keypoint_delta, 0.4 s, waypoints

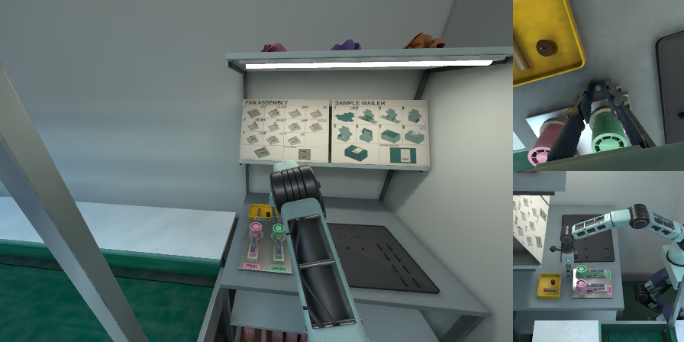R 106 580 642, -1 100 0, 99 1 -11, 24. Camera 605, 0 42 91, 100 0 0

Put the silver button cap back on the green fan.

R500501500523499498476499503
